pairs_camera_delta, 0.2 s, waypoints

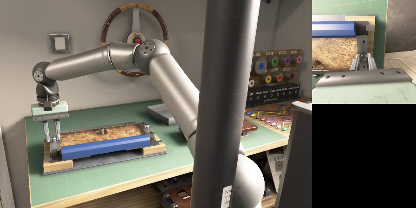R -357 115 904, -2 95 32, -90 12 -42, 22. Base. Camera 1333, 2 -95 -32

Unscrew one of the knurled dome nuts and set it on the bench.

rotation rx=+0.2 ry=-2.1 rz=-0.7 grip=-22 | base forward=+0 left=+0 turn_left=+0.0
